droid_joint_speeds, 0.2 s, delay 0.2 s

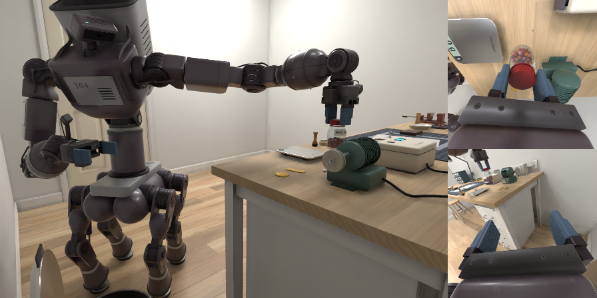R joints 44 10 -38 113 -121 34 -41, 525 179 823, 20 98 0, 98 -20 -1, 94. L joints -11 78 57 58 78 -97 -102, 375 879 902, 2 0 -100, 84 54 1, 44. Torso joints 96. Camera 1245 645 1005, -97 -13 -22, -13 99 -1

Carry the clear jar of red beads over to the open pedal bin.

[0.00, 0.00, 0.00, 0.01, 0.00, 0.00, 0.00, 0.00, -0.74, -0.11, 0.42, 0.99, 0.53, 0.01, -0.21, 0.63, 0.000]
